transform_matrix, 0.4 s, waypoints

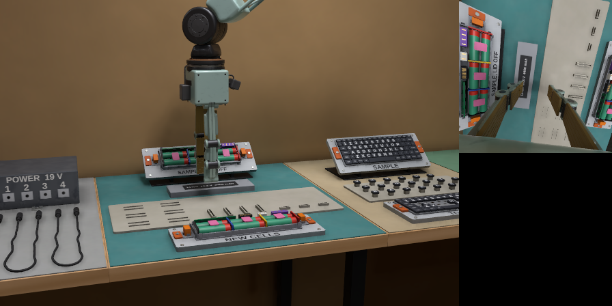R 774 -495 72, 0 2 -100, -1 100 2, 72. Base. Camera 1064 738 421, -26 -93 -24, -96 27 0
matrix: -1.000 -0.009 0.005 0.774 -0.009 1.000 0.018 -0.495 -0.005 0.018 -1.000 0.072; gripper: 0.072
base: 0.000 0.000 0.000

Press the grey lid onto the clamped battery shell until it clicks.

matrix: -1.000 -0.008 0.000 0.756 -0.008 1.000 0.005 -0.536 0.000 0.005 -1.000 0.054
